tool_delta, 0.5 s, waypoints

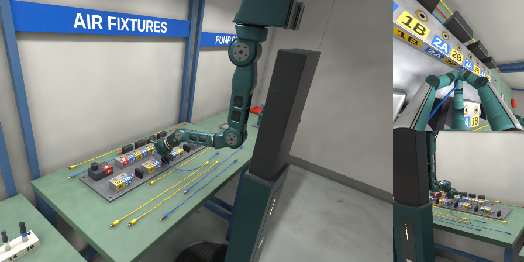R -137 666 1173, -35 58 74, 66 -41 63, 0, tips 0 -9 154, 5 3 154, -8 4 154. Base. Camera 730, 5 41 91, 99 -12 0

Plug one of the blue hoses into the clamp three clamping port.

R532529466500500500501t500512494i490494493m513493493 B500500500
